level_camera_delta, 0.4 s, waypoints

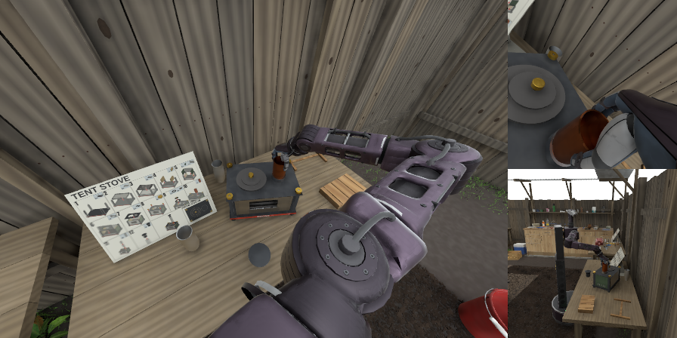R 104 468 481, 1 100 -1, -48 1 87, 48, tips 13 9 105, 20 70 105, 5 70 105, -8 35 48, -18 34 43. Base. Head -52 46. Camera 1434, 0 72 69, 100 0 0

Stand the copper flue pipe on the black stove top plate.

R500510499500500500485t502523496i499488499m500488498r500499501l500500500 B500500500
